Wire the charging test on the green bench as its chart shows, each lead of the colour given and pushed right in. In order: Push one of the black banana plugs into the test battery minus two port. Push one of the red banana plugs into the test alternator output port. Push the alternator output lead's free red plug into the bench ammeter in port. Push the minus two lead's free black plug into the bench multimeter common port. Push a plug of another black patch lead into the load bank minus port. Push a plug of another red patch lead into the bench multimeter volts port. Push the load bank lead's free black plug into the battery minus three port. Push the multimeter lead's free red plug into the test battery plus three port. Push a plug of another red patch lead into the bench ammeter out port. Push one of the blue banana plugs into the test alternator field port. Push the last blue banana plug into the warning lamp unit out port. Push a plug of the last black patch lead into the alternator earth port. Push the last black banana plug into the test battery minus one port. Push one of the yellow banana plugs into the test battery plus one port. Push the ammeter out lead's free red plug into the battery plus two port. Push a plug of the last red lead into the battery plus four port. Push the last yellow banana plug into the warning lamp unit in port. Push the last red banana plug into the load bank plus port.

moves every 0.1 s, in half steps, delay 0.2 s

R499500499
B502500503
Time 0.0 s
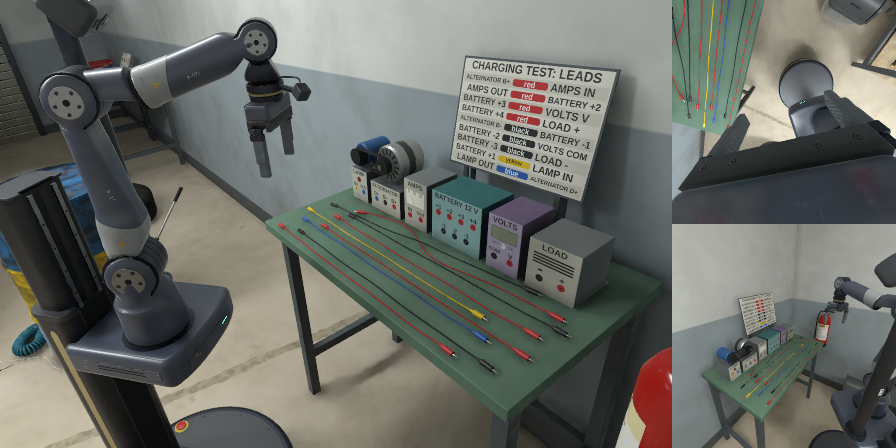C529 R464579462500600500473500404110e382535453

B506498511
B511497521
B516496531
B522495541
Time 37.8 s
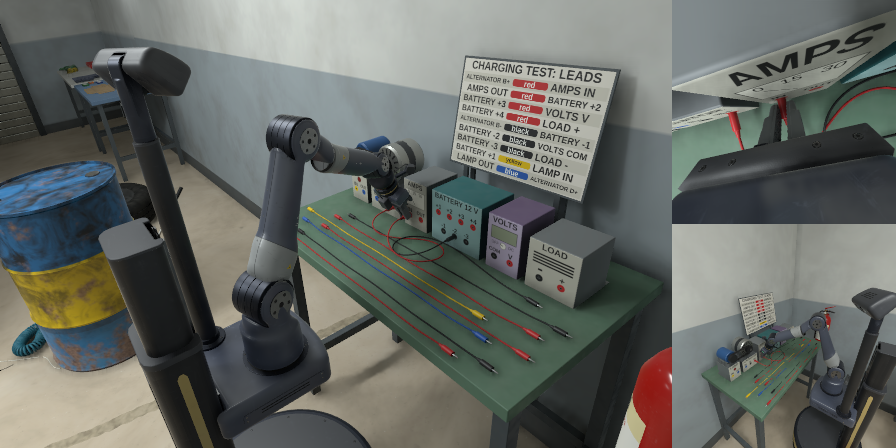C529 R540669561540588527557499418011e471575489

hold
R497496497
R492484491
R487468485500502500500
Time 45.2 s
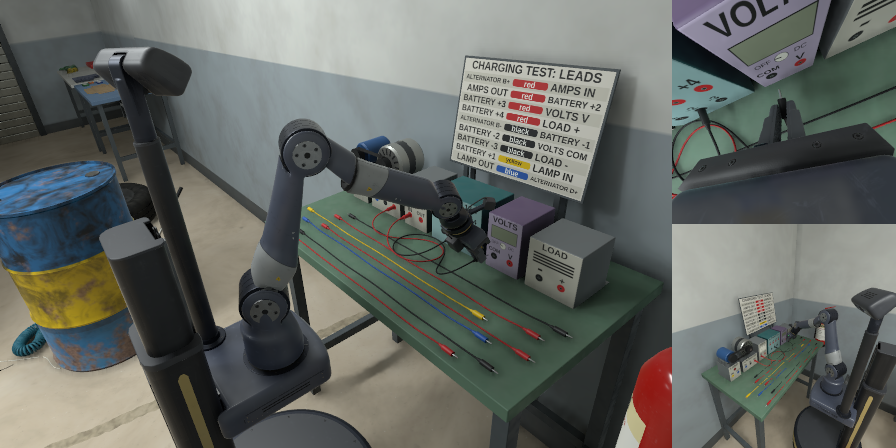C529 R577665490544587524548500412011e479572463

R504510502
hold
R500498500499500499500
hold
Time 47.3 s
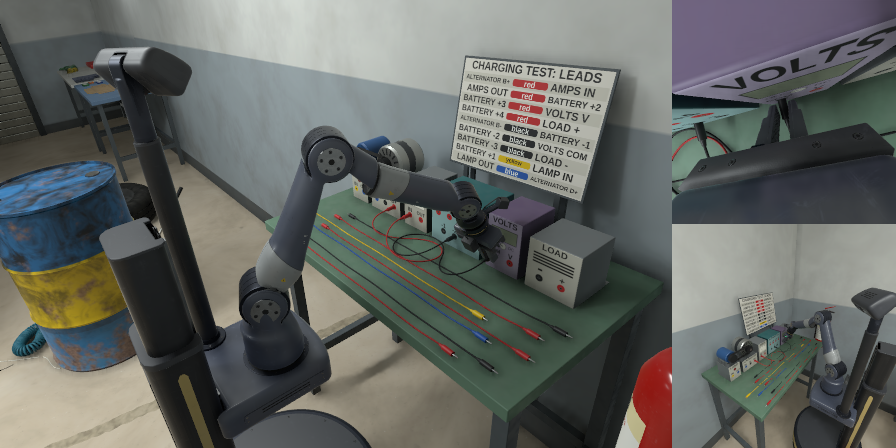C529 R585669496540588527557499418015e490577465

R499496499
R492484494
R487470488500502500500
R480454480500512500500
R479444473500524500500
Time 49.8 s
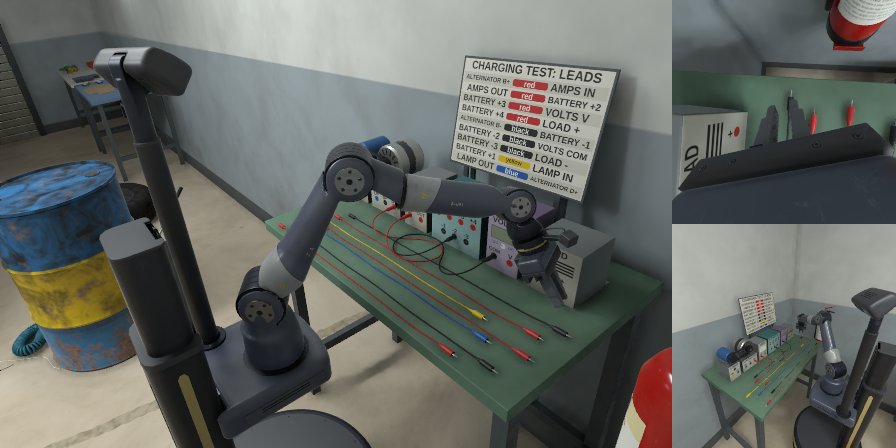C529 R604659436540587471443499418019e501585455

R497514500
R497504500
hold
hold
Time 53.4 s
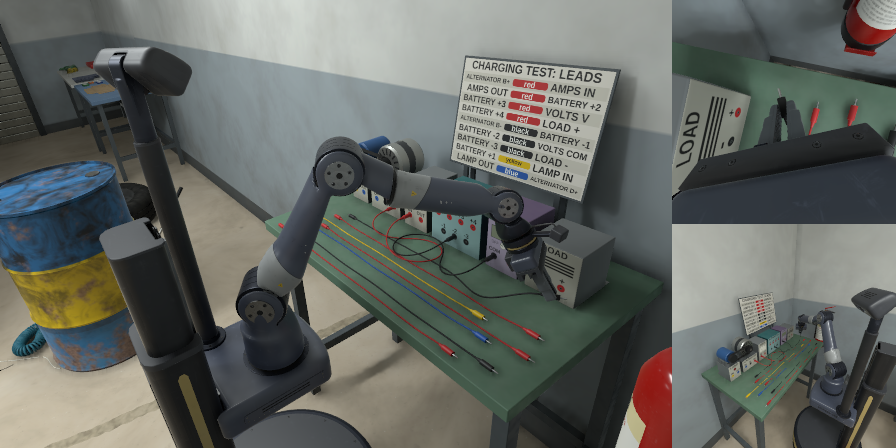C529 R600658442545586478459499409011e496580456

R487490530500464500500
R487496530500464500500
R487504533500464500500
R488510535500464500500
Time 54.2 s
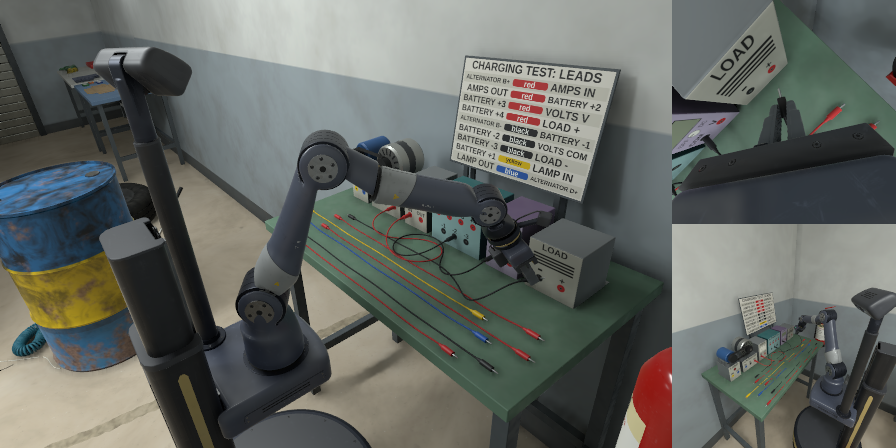C529 R595658456549587506514498401011e489576455

R501524526501466501500
R505524520501468501500
R509526516500468500500
R512524511500472500500
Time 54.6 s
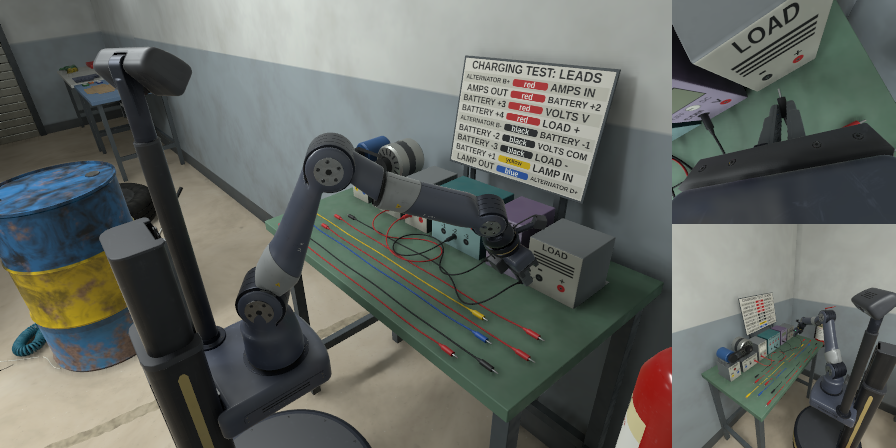C529 R595664463546587519540499408011e491578454

R511518506500480500500
R505510503501488499500
hold
hold
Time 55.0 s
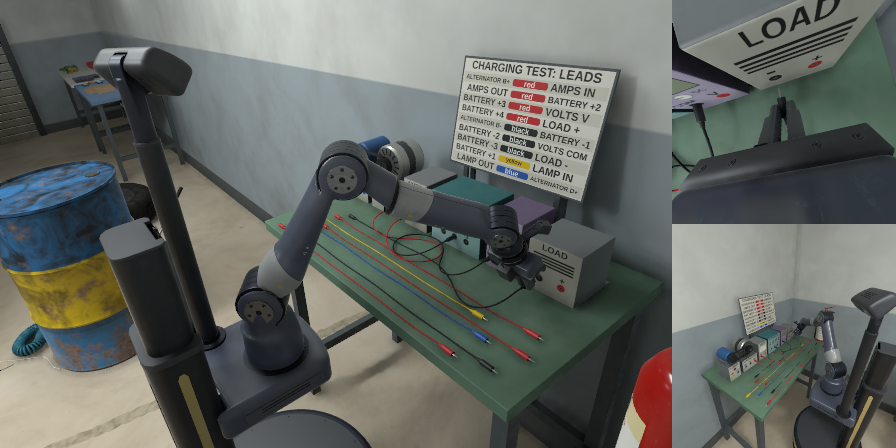C529 R597669465541587527556499417011e497582453

hold
hold
R505500506497500500500
R512500511
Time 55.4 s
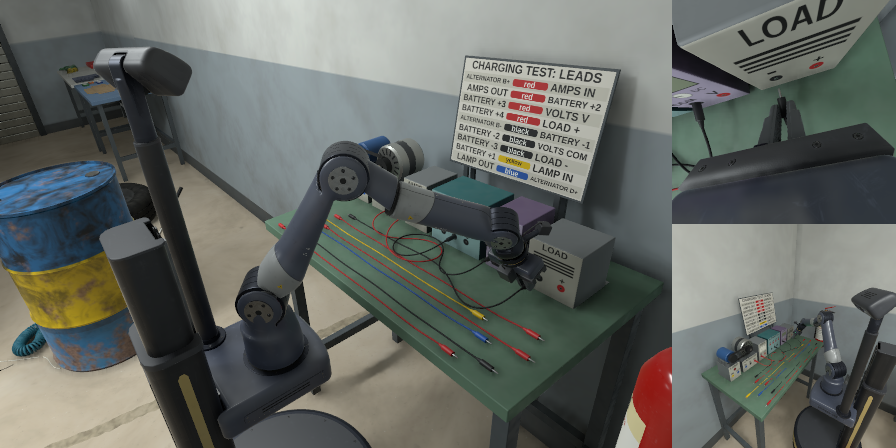C529 R598669465542587528557499418011e498582453

R516498512
R518498511
R515498511
R515498511
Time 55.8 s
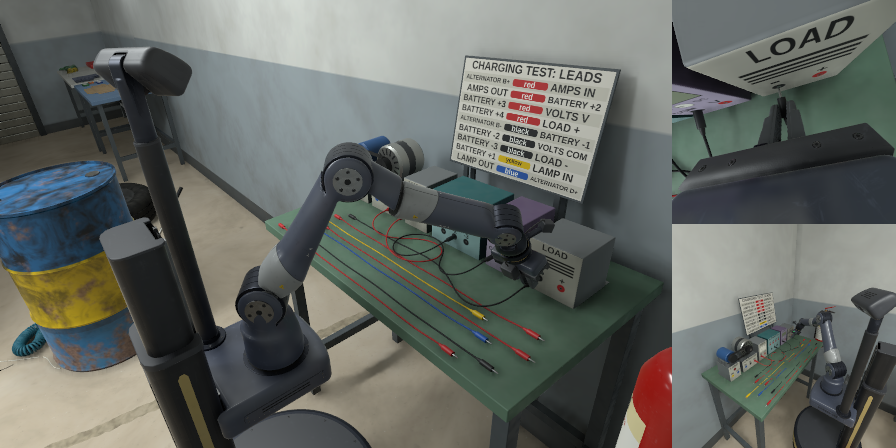C529 R601669467541587527557498418011e499583454

R518498514
R518498514
R516498512
hold
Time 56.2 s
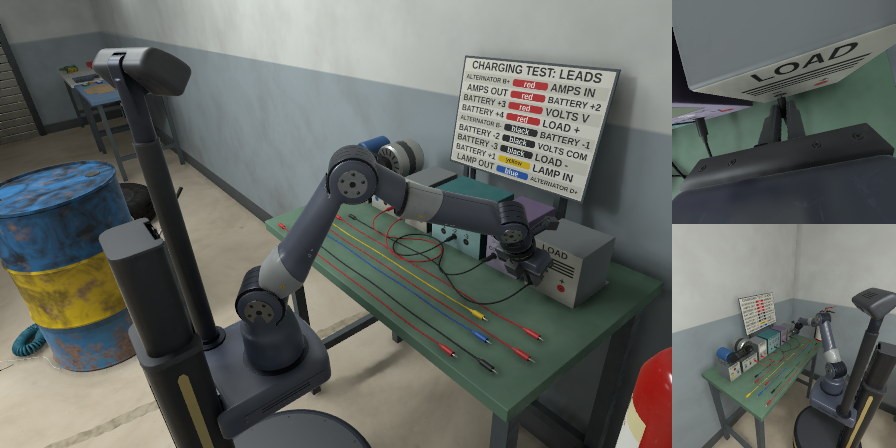C529 R603669468540588526557499418011e502585455

R509498508
hold
R508498506
R504498504500500497500
R500498500500500500510
R499500501500500500508
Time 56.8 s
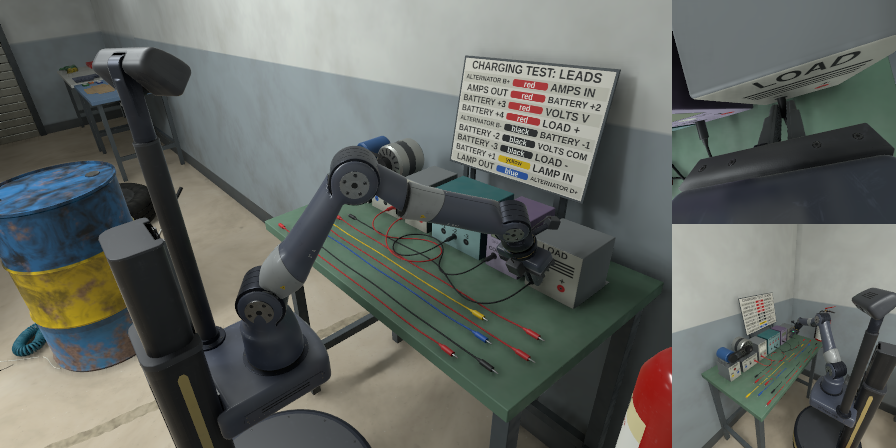C529 R603669469540588526557499418011e503586455

R497500500
hold
R497496497
R490484495
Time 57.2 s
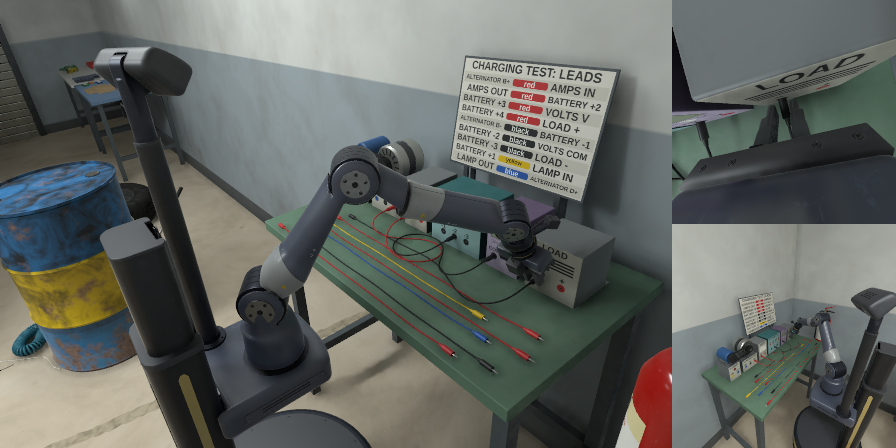C529 R604669469540588526557498418019e503586455

R485470492500502500500
R481458488500514500500
R480454483500526500500
R480458478500534500500
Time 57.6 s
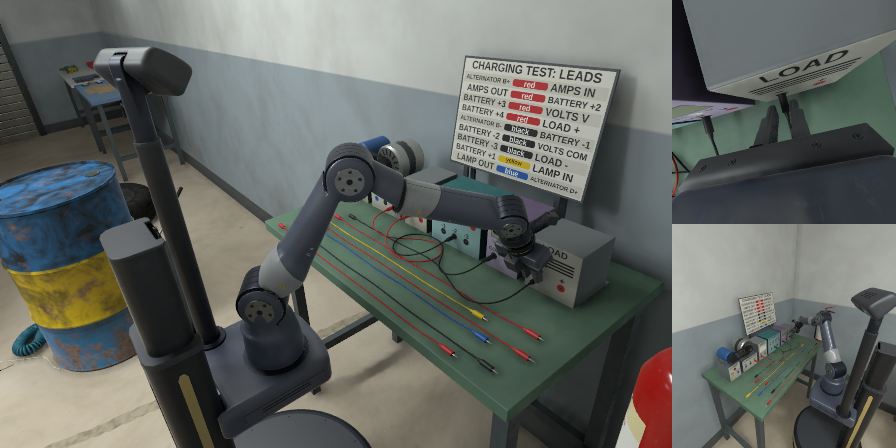C529 R601665468541588525555498417019e500584455

R483470472500536500500
R486478467499536499500
R488480462499536499500
R487482458500536500500
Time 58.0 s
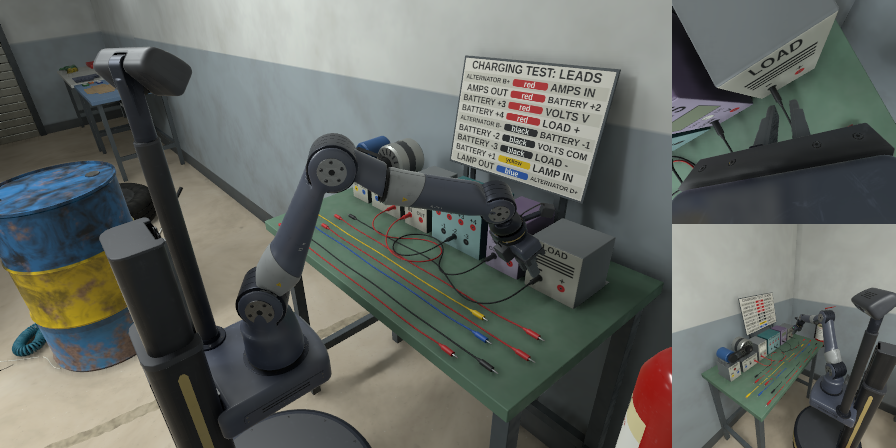C529 R598658463545588516536498407019e492578455

R488484457501536499500
R488488460501536499500
R488494460500536500500
R488498460499536499500
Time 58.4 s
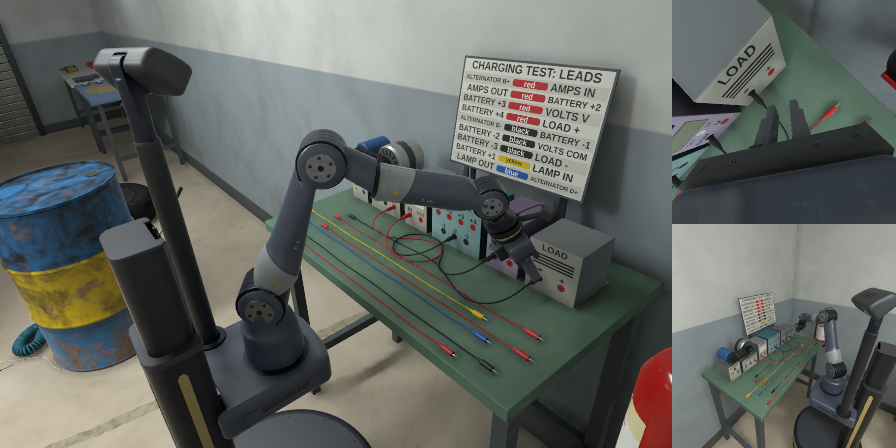C529 R595654453549587502505499400019e488576455

R488504460499536499500
R488510460500536500500
R488514460500536500500
R488516460500536500500
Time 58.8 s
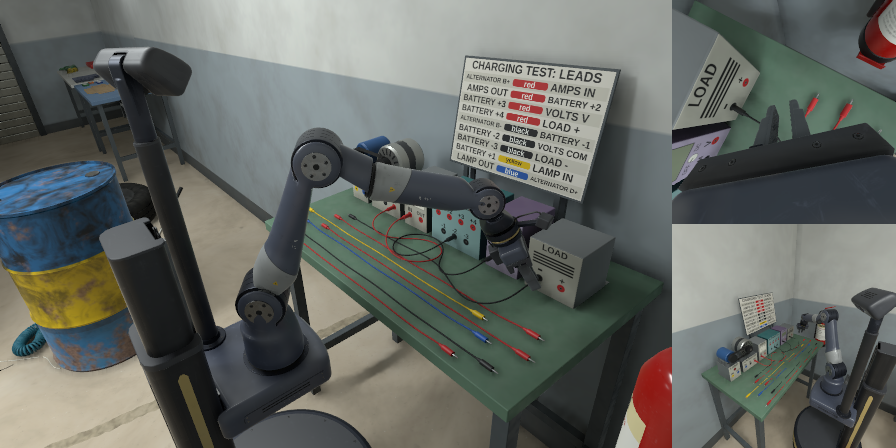C529 R593654445548587488478498402019e486575455

R488518462500538500500
R490524468499538499500
R493530477499536499500
R495534486500534500500
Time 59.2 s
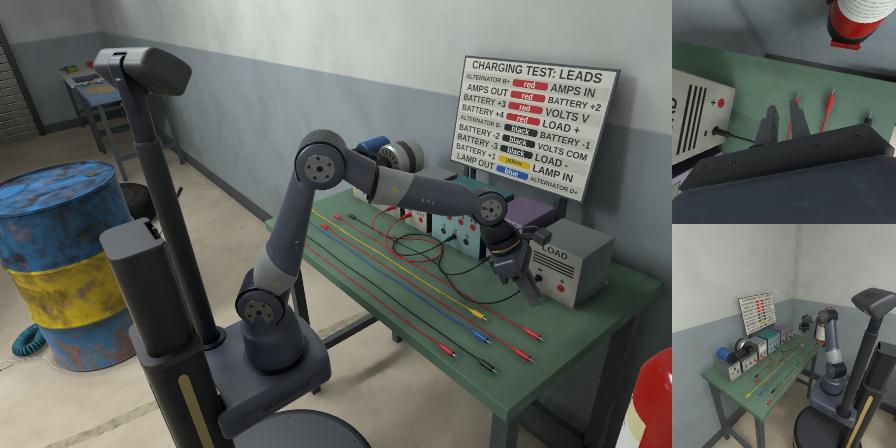C529 R591658436543587475452499413019e487576454

R496534493500532500500
R499530499499526499500
R500518500499516499500
R497508500500508500500
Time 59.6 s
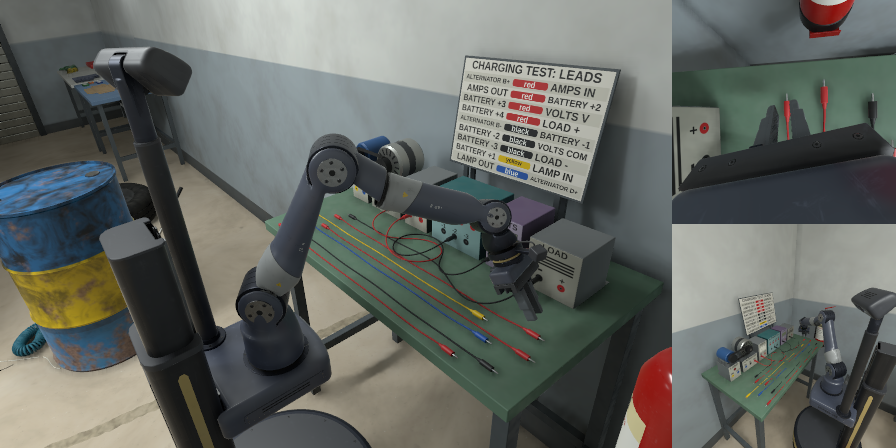C529 R590665433536586465432499427019e493579455

hold
R500500500
hold
R500500500500502500500
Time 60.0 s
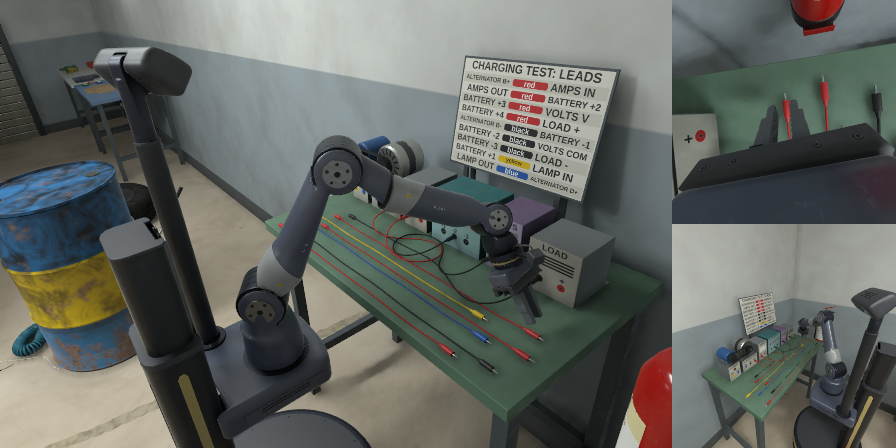C529 R590667433534586463428499431019e495580456

R497506500500506500500
R497514500500512500500
R500526500501518501500
R500534500503522500500
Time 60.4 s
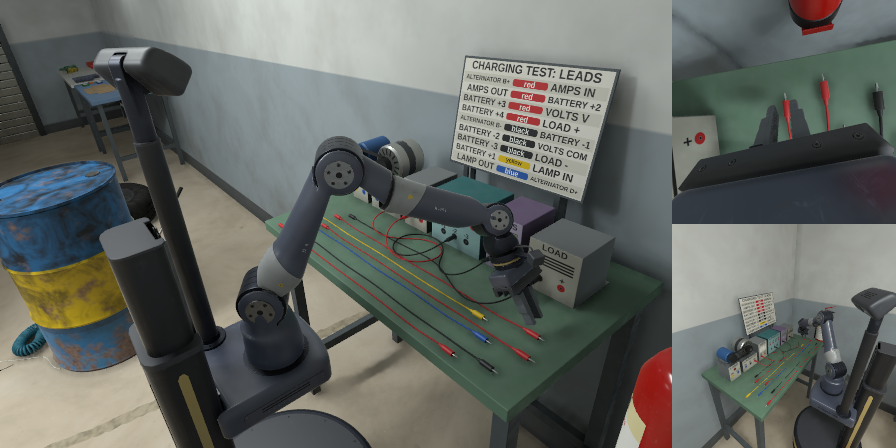C529 R590668433533586461425499433019e495580456

R500536500501516499500
R499532501
R497520500
R499508499500500500500
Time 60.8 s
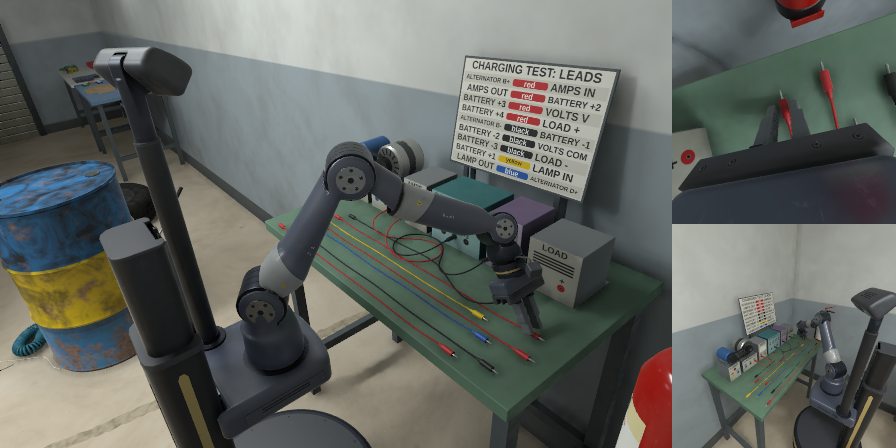C529 R590676433528587459417499444019e500584457

hold
hold
R499502499500500500481
hold
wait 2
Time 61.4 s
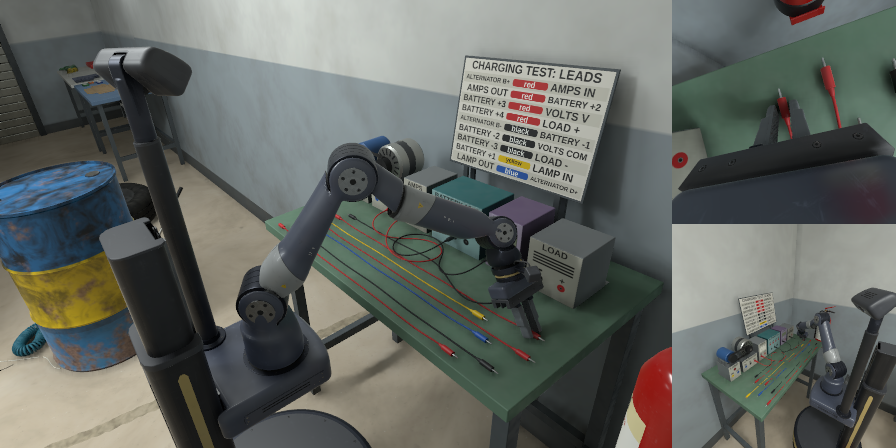C529 R590677433528587459417499444019e501585457

R497500497
R499486499
R499466499499496501500
R499450501500484500500
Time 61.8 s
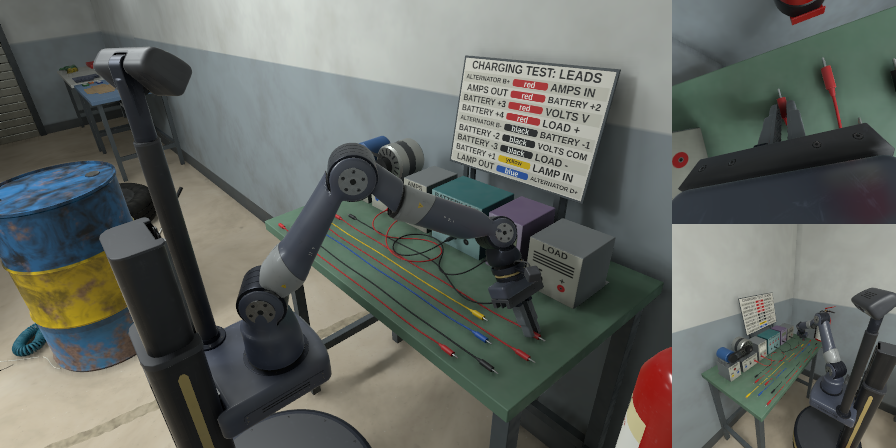C529 R590677433528587459417500443011e501585457

R497444505500472500500
R493452517500466500500
R491462532500464500500
R489468539500464500500
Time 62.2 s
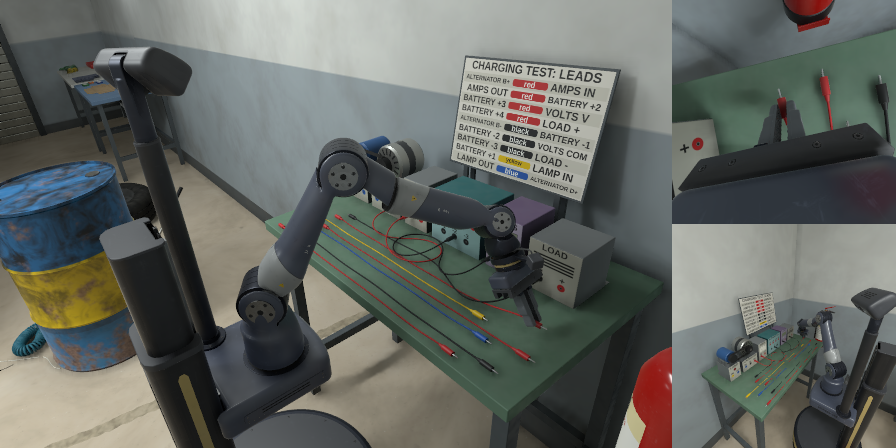C529 R590668434532587462425499434011e496581456

R488468543500464500500
R489472545501462499500
R487474546503462500500
R487478546501464501500
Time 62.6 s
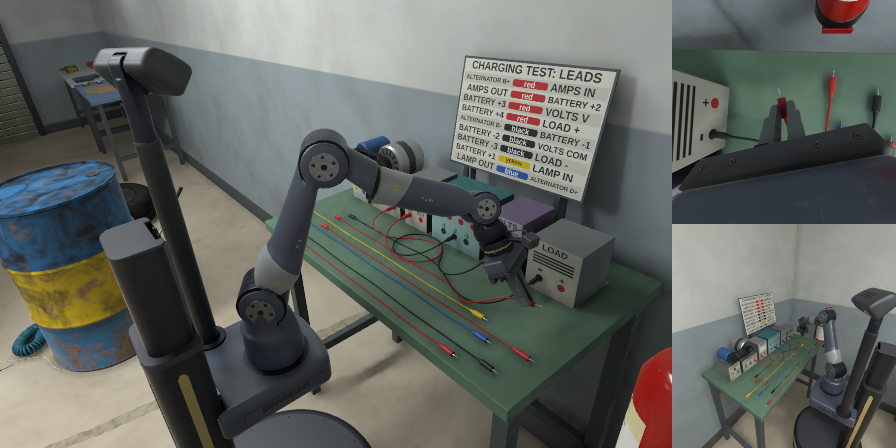C529 R588661442541587472445499416011e487576457

R489482545500464500500
R490490546500462500500
R490494546500464500500
R493500546500464500500
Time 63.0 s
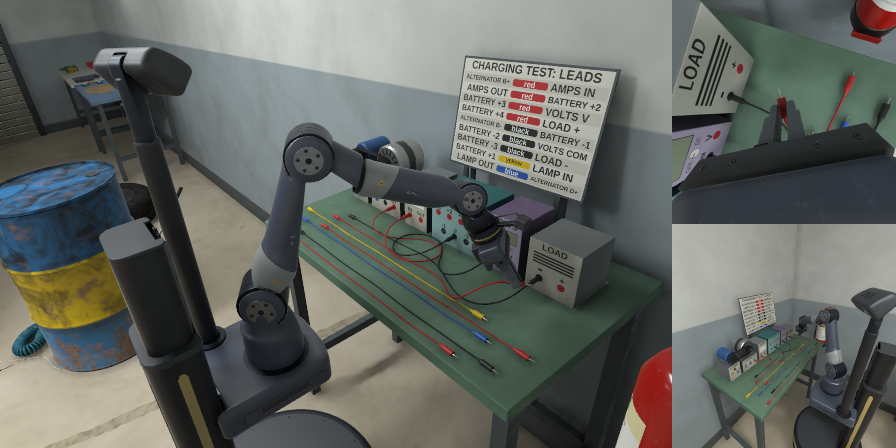C529 R586656452547587485471499404011e481572458

R492506548500462500500
R493512549501464499500
R493516549503464500500
R494518551501462501500
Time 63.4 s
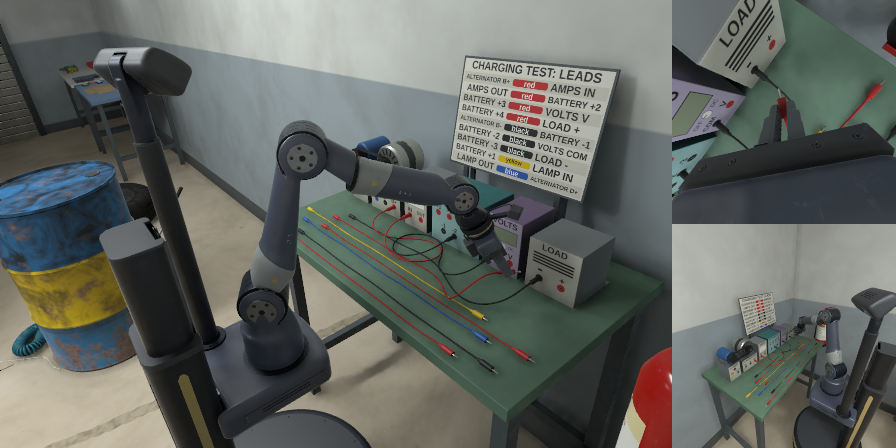C529 R584656463550587498499499400011e478571459

R496520549500462500500
R499522544500464500500
R502526538500464500500
R508528530500466500500
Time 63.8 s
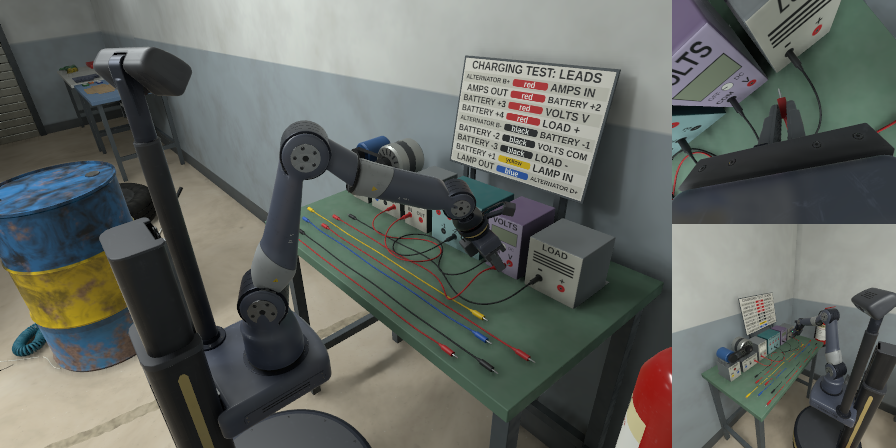C529 R583660474548587513527499404011e480572459

R511528522501470499500
R512526513501476499500
R509518508500484500500
R504508502500492500500
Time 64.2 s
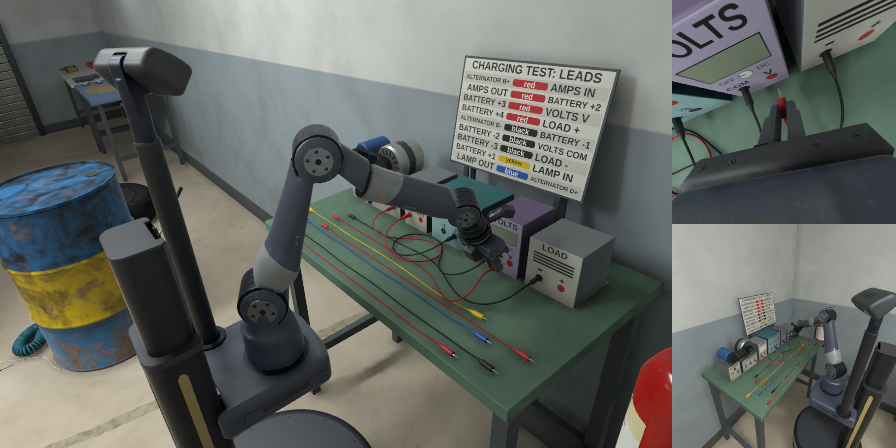C529 R584666481543587525550499414011e486575460

R500502500
hold
hold
hold
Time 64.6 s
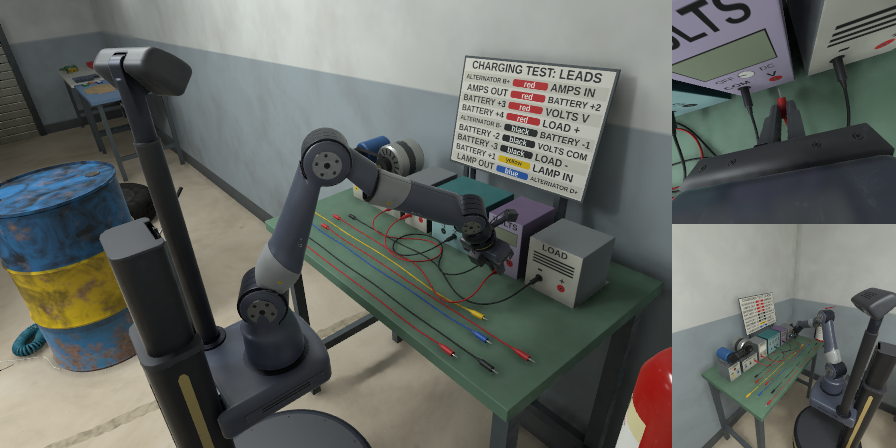C529 R586669482541587528557500418011e489577460

hold
R507498505
R514498509500498500500
R515500511
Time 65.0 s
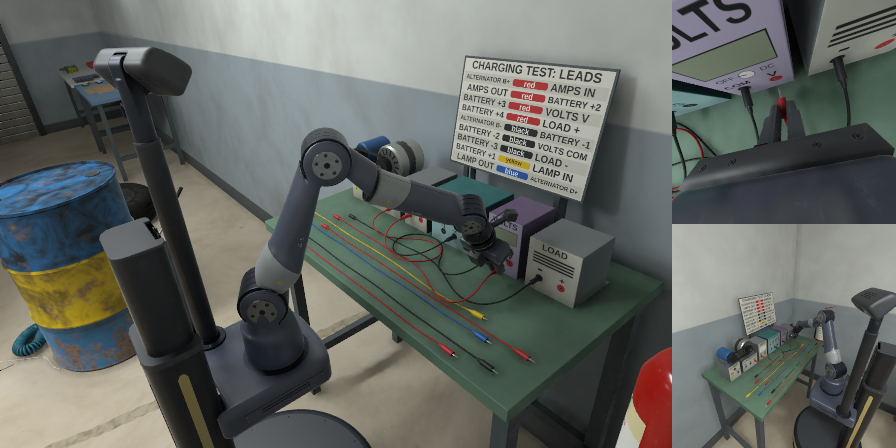C529 R586669482541587528557499418011e489577460

R515500511
R518498511
R516498512
R518498514
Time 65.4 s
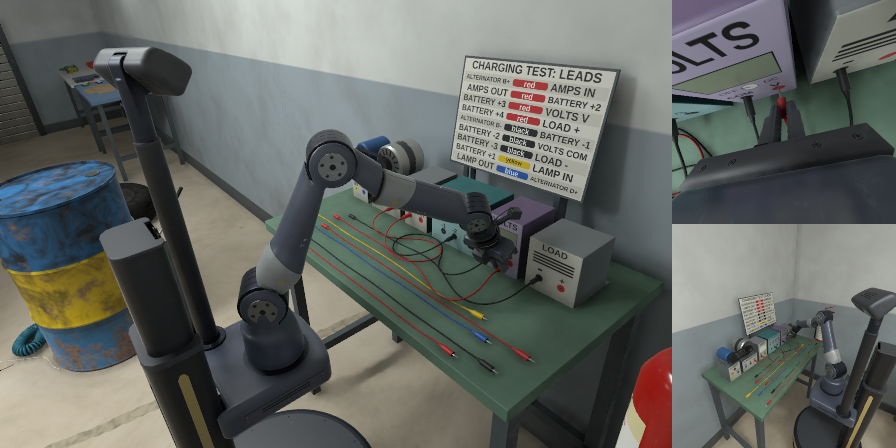C529 R589669484541587528558500418011e492578461

R518498514
R516498512
hold
hold
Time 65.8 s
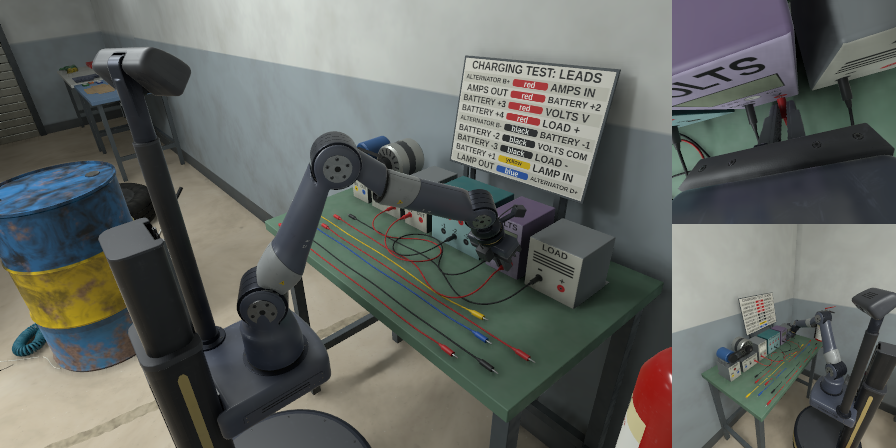C529 R592669486540587528557500418011e494580462

R504498502500500497500
R500498500500500500510
R499498499500500500508
hold
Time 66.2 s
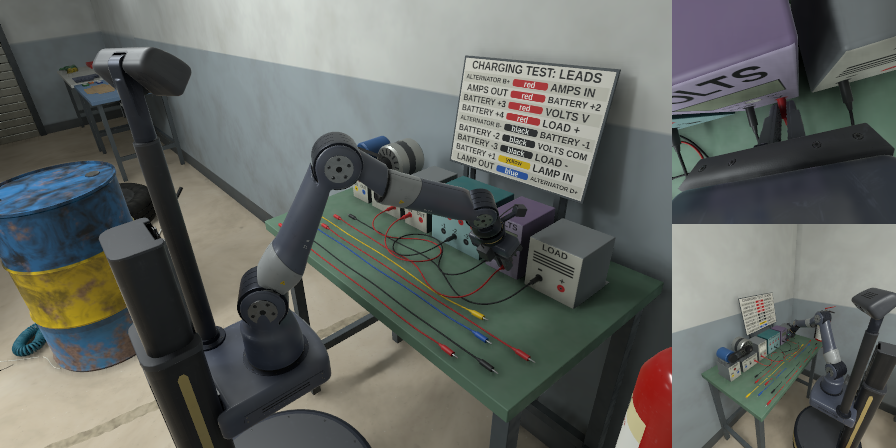C529 R592669486540588527557499418011e494580462

hold
R497496500
R490482495
R482466492500498500500
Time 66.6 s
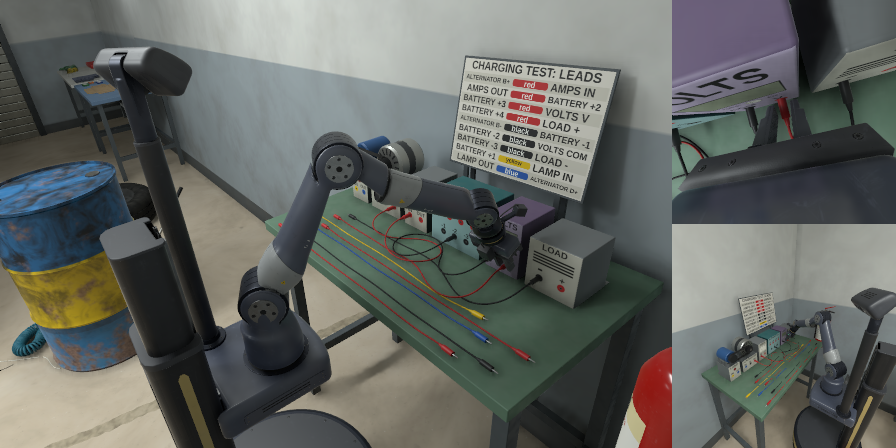C529 R592669486540588527558499418019e494580462

R465448497500488500500
R448440514500478500500
R434448543500472500500
R428466570500470500500
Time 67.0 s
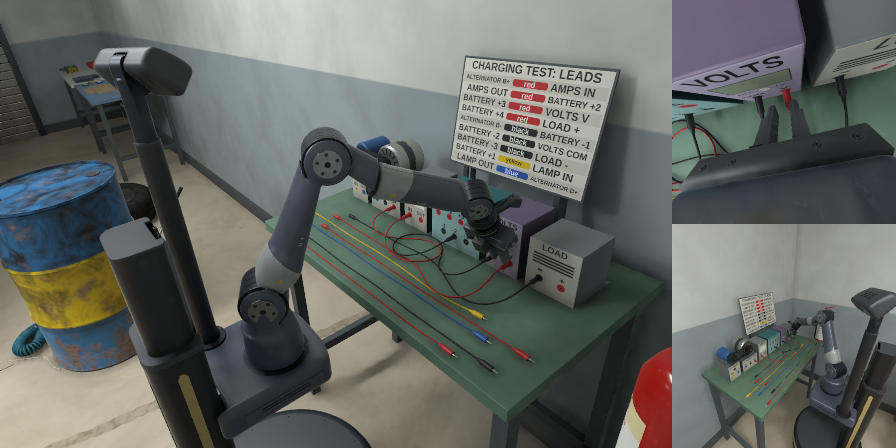C529 R586661485538588530562499422019e489576461

R427476581500470500500
R426480582500468500500
R425484581501468501500
R424490583501470501500
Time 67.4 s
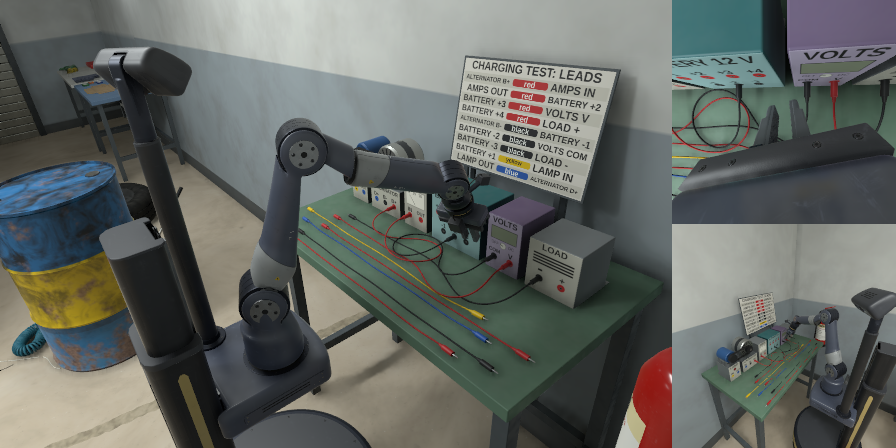C529 R571653500531587537578499438019e478571463

R426494585501470501500
R426496585501470501500
R424498583501470501500
R426498582501470499500
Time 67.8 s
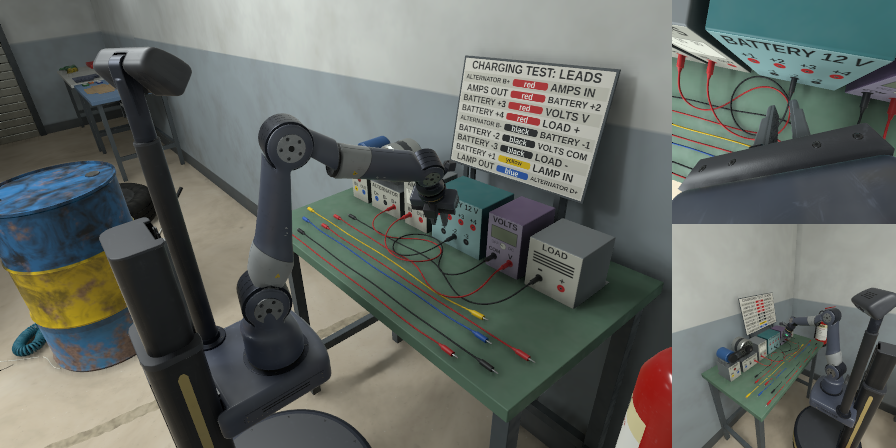C529 R554652519521588543590499457019e470569465

R424500583501470499500
R424500583501468501500
R426498582501470501500
R427500584501470501500
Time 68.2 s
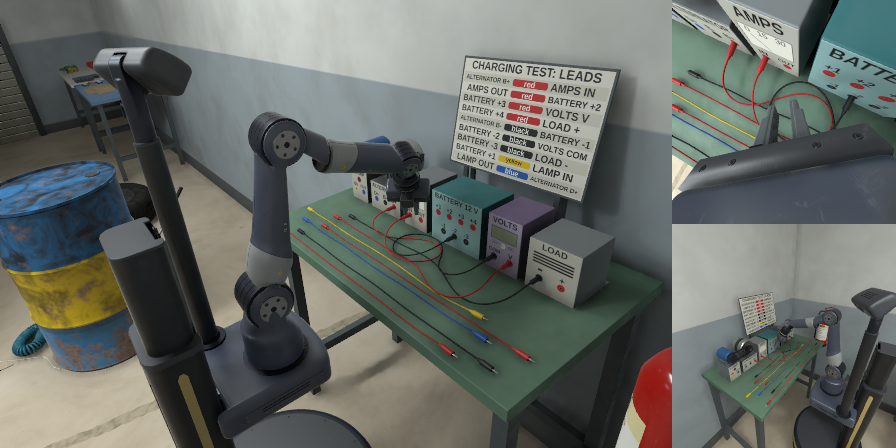C529 R540652535513587547597499476019e465568468

R429502582501470501500
R427504581501470501500
R426508582501470499500
R426514582501470499500
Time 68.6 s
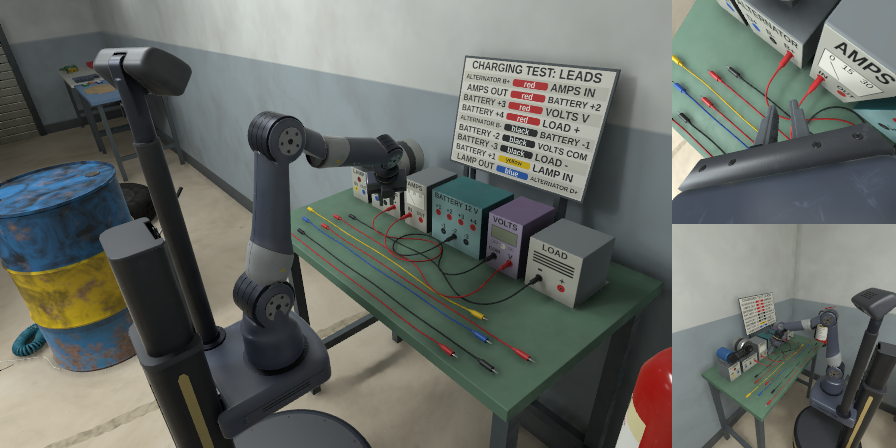C529 R524652553501587549600500499019e465569474

R427520581501470501500
R429526579501470501500
R436538570501468501500
R447548558501470501500
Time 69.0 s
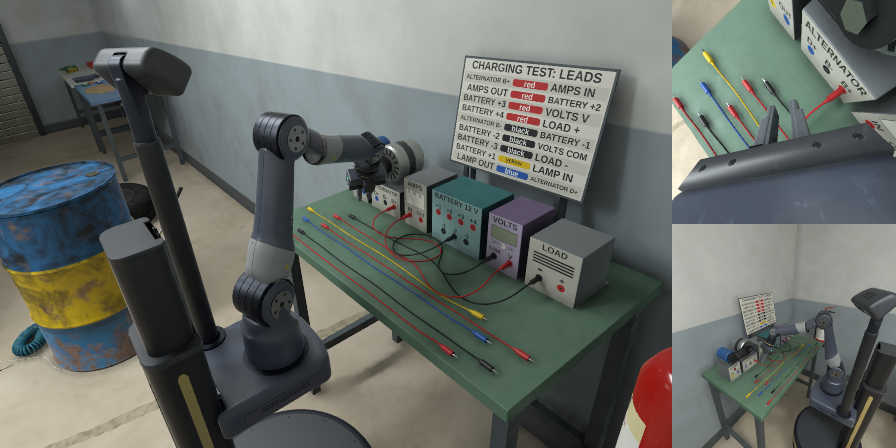C529 R505656573489587547597499525019e465571483

R470548532503478500500
R489542512503484500500
R499524499
hold
